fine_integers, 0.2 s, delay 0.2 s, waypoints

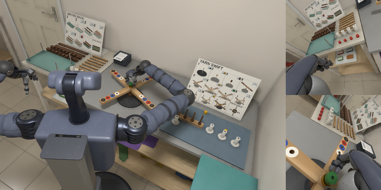R 565 -184 138, 0 -1 -100, 69 72 -1, 36, tips 15 21 124, 24 72 125, 6 73 125, -9 39 66, -21 39 59. L 379 372 242, 0 0 -100, -100 0 0, 96, tips 15 12 123, 21 -106 124, 4 -106 125, -13 -107 122, -28 -104 102. Base. Camera -444 -218 1009, 72 -4 -69, 1 -100 7
56547,-18439,13805,11711,29126,-173,3629,1490,2112,12406,2370,7223,12511,633,7260,12488,-944,3947,6562,-2132,3867,5900,37942,37168,24243,-22218,22210,1,9600,1511,1201,12308,2106,-10566,12423,400,-10620,12530,-1251,-10691,12154,-2811,-10438,10221,0,0,0

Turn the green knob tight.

56612,-18353,13886,808,31422,-42,2533,1497,2674,12405,2371,6599,12513,632,6636,12489,-1043,4051,6653,-2111,3884,5918,37900,37246,24211,-22217,22209,-2,9600,1511,1201,12308,2106,-10566,12423,400,-10620,12530,-1251,-10691,12154,-2811,-10438,10221,-1,5,-2
